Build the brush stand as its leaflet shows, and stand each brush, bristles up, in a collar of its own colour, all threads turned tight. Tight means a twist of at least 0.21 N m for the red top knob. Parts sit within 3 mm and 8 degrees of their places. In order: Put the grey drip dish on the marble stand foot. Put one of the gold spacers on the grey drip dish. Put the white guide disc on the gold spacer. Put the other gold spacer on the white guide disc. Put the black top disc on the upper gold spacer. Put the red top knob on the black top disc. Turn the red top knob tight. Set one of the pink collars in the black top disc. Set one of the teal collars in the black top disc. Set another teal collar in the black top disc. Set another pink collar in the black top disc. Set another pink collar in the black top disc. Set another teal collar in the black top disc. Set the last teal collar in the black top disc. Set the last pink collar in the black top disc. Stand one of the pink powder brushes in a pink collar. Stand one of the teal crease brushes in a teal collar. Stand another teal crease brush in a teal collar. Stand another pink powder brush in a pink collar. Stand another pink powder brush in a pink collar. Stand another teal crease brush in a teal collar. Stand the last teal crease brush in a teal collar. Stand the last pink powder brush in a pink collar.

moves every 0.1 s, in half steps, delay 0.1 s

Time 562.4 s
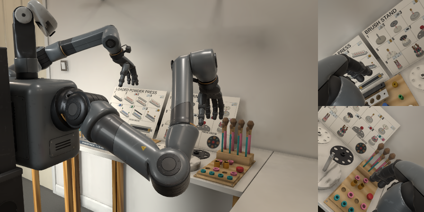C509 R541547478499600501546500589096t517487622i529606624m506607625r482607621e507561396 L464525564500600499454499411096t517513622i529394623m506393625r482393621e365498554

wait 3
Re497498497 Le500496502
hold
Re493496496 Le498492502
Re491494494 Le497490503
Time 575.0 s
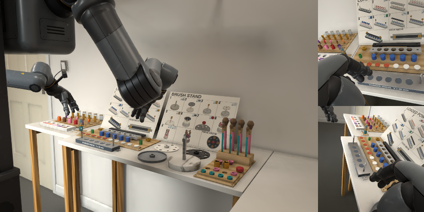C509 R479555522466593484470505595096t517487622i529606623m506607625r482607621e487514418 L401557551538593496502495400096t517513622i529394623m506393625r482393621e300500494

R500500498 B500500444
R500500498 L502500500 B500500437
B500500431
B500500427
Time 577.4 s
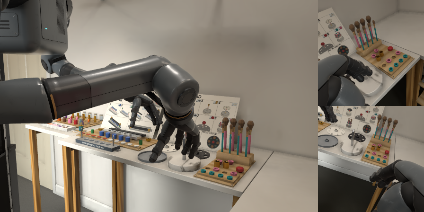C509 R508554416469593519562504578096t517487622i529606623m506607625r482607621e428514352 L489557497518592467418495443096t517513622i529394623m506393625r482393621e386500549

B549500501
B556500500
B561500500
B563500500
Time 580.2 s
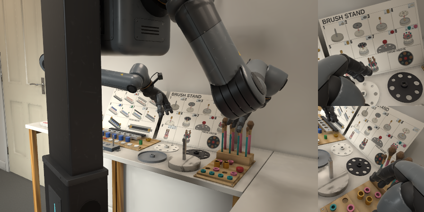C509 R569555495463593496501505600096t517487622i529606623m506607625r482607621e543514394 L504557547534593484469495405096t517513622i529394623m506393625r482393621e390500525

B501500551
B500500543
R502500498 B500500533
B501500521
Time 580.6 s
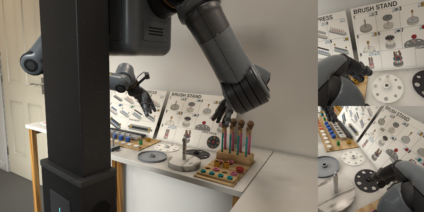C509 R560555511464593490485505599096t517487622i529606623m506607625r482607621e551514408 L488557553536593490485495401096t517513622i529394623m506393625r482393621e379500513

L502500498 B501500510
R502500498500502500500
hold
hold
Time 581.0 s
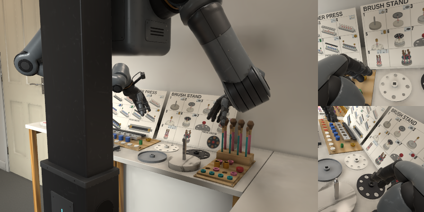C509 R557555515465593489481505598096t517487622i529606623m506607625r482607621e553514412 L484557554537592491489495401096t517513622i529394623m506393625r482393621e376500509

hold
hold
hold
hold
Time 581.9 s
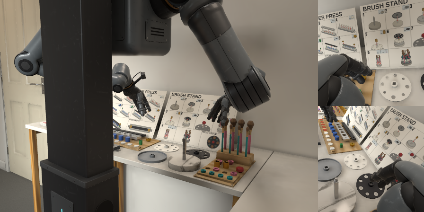C509 R558555515464593489482505598096t517487622i529606623m506607625r482607621e553514411 L484557554537593491489495401096t517513622i529394623m506398625r482395622e376500510

Lm500531457r502539449
Lr501514464
hold
Lm500501498r500501494
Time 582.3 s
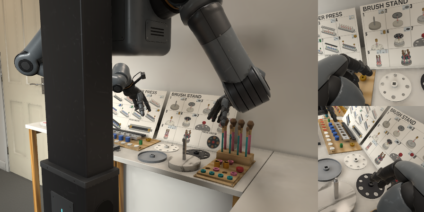C509 R558555515464593489482505598096t517487622i529606623m506607625r482607621e553514411 L484557554537593491489495401071t517513622i529395624m506455577r487460574e376500510

Lr500500496
Rm500492500r500498500
Rm500470495r502475501
Rm500447475r505446485
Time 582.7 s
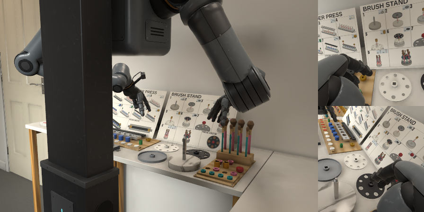C509 R558555515465593489482505598096t517487622i529606623m506607625r482607621e553514411 L484557554537593491489495401071t517513622i529395624m506456575r487460568e376500510

Ri500499500m500448454r505441460
Rm500469457r502461446
Rr501485464
Rr500497486
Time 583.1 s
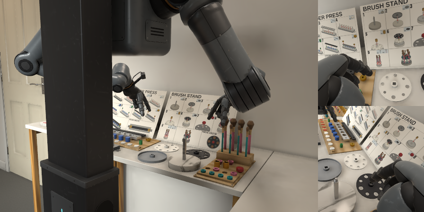C509 R558555515465593489482505598073t517487622i529605624m506548591r487546595e553514411 L484557554537593491489495401071t517513622i529395624m506456575r487460567e376500510

Rm500499498r500500495
R500504500t500503501i499492501 L500502500t500497501i499508502
R503516503t500508502i499486502 L502514498500502500500t500492502i499514502
R505530505t500511502i499484501 L505528495500504498500t500488502i499515501
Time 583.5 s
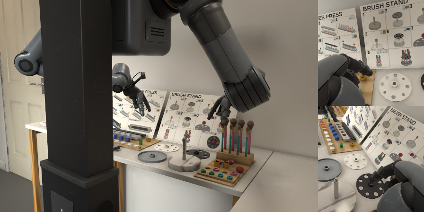C509 R558555515465593489482505598071t517487622i529605624m506544575r487540569e553514411 L484557554537593491489495401071t517513622i529395624m506456575r487460567e376500510

R507540508t500511501i499487500 L508538493498506498500t500489501i499511500
R507546508t500512500i499489500 L508542493498506498500t500489500i499510500
R507548508t500510500i499488500 L507542495498506498500t500490500i499511500
R507548508t500510500i499488500 L506544493498506498500t500490500i499511500
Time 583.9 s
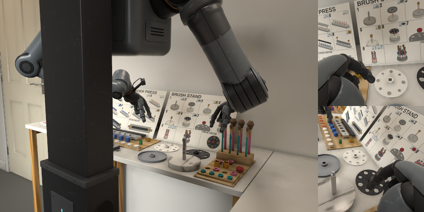C509 R559562516464593489482505598049t517499624i527586625m506544575r487540567e552515414 L485564553537592489486494401050t517500624i527412625m506456575r487460567e378502508

R507546508t500510500i500495500 L506544493t500490500i499510500e510510500
R507546508t500509500i500496500 L508544493500504498500t500491500i500505500e512510501
R507548508502500500500t500508500i500498500 L508544493498506498500t500492500i500503500e513512499
R507548508t500497500 L508542493498506498500t500502499i500503499r500500499
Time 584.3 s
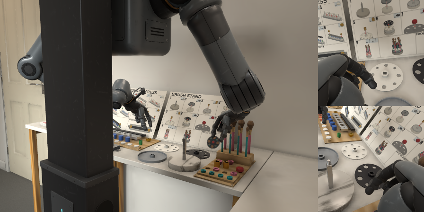C509 R560574518464593489482505598030t517513624i526575625m506544575r487540567e552516417 L487575551538591487481494402029t517487624i526426625m506456575r487460567e380505508

R507548508t500501499i500494499m500500499r500500499 L506542493498506500500t500499500i500507499m500500498r500500498
R507546508t500502500i500499500m500500499 L506544493498506500500t500498500i500500499m500500499r500500499
R507546508t500505500m500501500 L507544495500506498500t500497500i500501500
R507546508t500502500i500501500m500500501 L507542495500506498500t500493499i500503499m500500499r500499499
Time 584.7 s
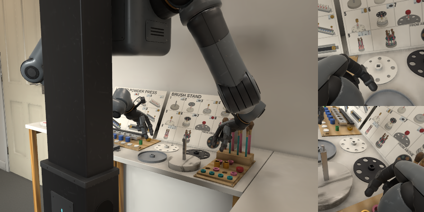C509 R562584520464593489481504598025t517515624i526570625m506544574r487540566e551517422 L488584549539591484477493403025t517485624i526431624m506456574r487460566e383508507

R507542508t500505499i500496499m500500499r500500499 L508542493498506498500t500498500i500499501m500500501r500500501
R505534505t500502500i500501500m500499500r500500501 L508542493498506498500t499498500i500497501r500500501
R503518503r500500501 L505538495500504498500
Rm500500501 L505530495500504498500e515510499
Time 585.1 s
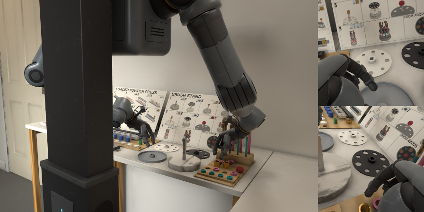C509 R563593522464593489481504598020t517520623i526569624m506544574r487540566e551517428 L490594548539590482472493404021t517481624i526429625m506456574r487460566e387511505

L503516497
hold
hold
L500502500
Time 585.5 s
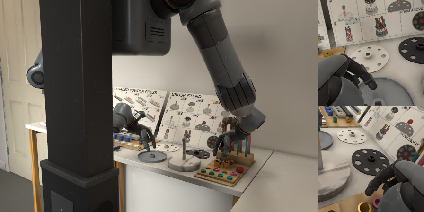C509 R563594522464593490481504598022t517520624i526572625m506544575r487540567e551517428 L491598547540590481470493405022t516480624i526427625m506456575r487460567e389513505

L502512502
L503520503
L503524503
L503526503t501497500i500504500
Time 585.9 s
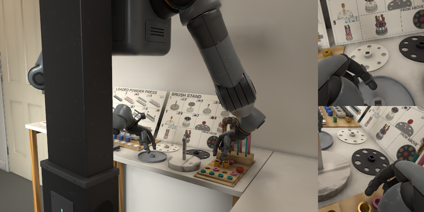C509 R563594522464593490481504598022t517520624i526572625m506544575r487540567e551517428 L491600547540590481470493405022t516480624i526427625m506456575r487460567e391514504

L502524502t500495500i499506500
L502520500498500500500i499506500
L500512500t500496500i499506500
Lt500496500i499506500
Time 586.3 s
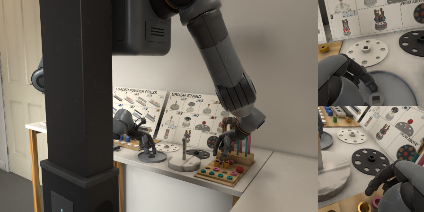C509 R563594522464593489481504598022t517520624i526572625m506544575r487540567e551517428 L492605548540590481470493405017t517477624i525432625m506456575r487460567e394516503

Lt500496500i500502500
Lt500495500
Lt500498500i500505499
Lt500495499i499510498m500500499r500500499
Lt501492498i499514496m500500497r500500497
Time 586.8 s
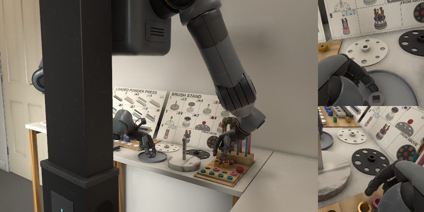C509 R563594522464593490481504598022t517520624i526572625m506544575r487540567e551517428 L492606548540590480470492405012t517474624i525435626m506456575r487460567e395516503

Lt501489497i499513496
Lt501487497i499513496m500500497r500500497
Lt501488497m500500497r500500497
L498500500m500500497r500500497
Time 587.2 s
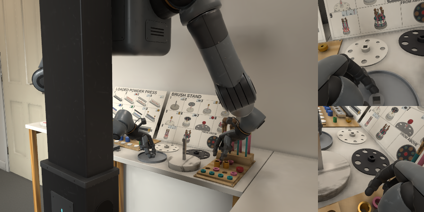C509 R563594522464593489481504598022t517520624i526572625m506544575r487540567e551517428 L492606548540590480470492405011t517474624i525438625m506456572r487460564e394516503

L500490500
L502476500t502490498i499511497m500500497r500500497
L510462494t503494499i500508498m500500497
L517452487i499507498m500500497r500499498
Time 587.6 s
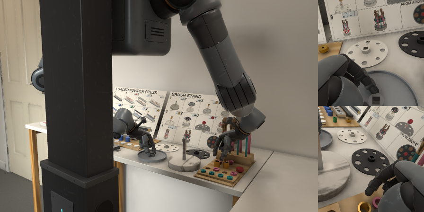C509 R563594522464593489481504598022t517520624i526572625m506544575r487540567e551517428 L492603548540590480470492405010t515473623i525438626m506456568r487460560e393515504

L529438480t503493499r500498499e487490514
L536428475t502491498i499509497e490492516
L540422474t502490498i499510497m500499499r500499499e497496512
L540422474t502489497i499511496r500499499e502498509
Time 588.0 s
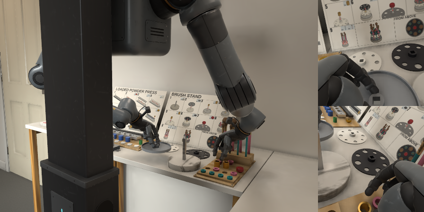C509 R563594522464593489481504598022t517520624i526572625m506544575r487540567e551518428 L497593544540590481470493405011t516474624i525438626m506456566r487458558e390513506

L536428475t503488497i499512496m500499498e507502508
L532438476e509504506
L526452483r500500499e509504506
L517468489i499512496
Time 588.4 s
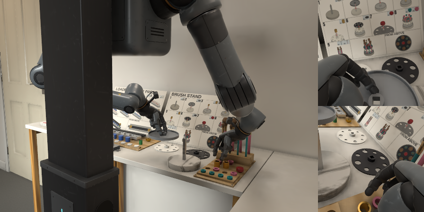C509 R563594522464593489481504598022t517520624i526572625m506544575r487540567e551517428 L506575538540590481470493405010t515473623i525438625m506455564r486457557e391513508

L507484495
L502496498
hold
hold
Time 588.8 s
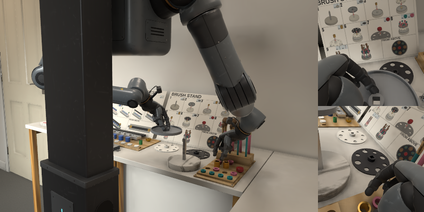C509 R563594522464593489481504598022t517520624i526572625m506544575r487540567e551517428 L508570537540590480470492405010t515473623i525438625m506455564r486457556e393514508

L514498493500498500500
L532498482500494500500
L553500473500490500500
L567500465500488500500e566534477
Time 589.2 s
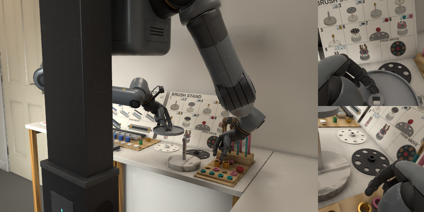C509 R563594522464593489481504598022t517520624i526572625m506544575r487540567e551517428 L511570535540590481472492404010t515473623i525438625m506455564r486457556e396516507

L569500464500488500500e570530480
L560502468498490500500
L535514481
L511522494500498500500t505488498
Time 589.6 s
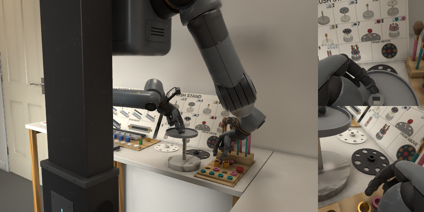C509 R564594522464593490481504598022t517520624i526572625m506544575r487540567e551517428 L526571527541590484480492402010t515473623i525438625m506455564r486457556e410522501

L500516498
hold
L498500500
hold
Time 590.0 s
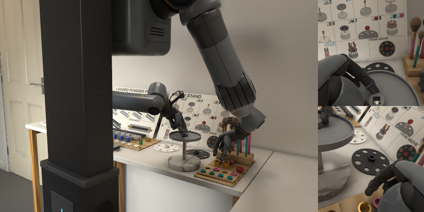C509 R563594522464593489481504598022t517520624i526572625m506544575r487540567e551517428 L527574526542590484481492402011t517474624i525438625m506455564r486457556e412523500

R500502500 L500502500
R497510503 L500508502500506500500
R496518507 L500516502502510500500
R496522507 L500528502502508500500
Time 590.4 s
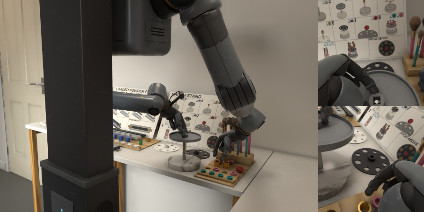C509 R563595522464593489481504598022t517520624i526572625m506544575r487540567e551517429 L527574526541590484479492403011t517474624i525438625m506455564r486457556e412523501

R497524505t500504500i500497500 L500540500
R500524502t500506500i500495500 L500556500e509502504
R500520500t500506500 L500570500e514504503
R500510500t500505500i500495500 L500572500e516504499
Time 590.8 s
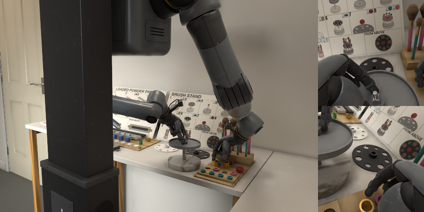C509 R563600523464593489481504598018t517523624i526570625m506544575r487540567e550518433 L527584526540590483476492403011t517474624i525438625m506455564r486457556e413523502

Rt500505500i500495500 L500564500t502488497e519504498
Ri500495500 L498546500
Rt500500499i500499500 L500528500
Rt500504499i500496499m500500499r500500499 L500514500
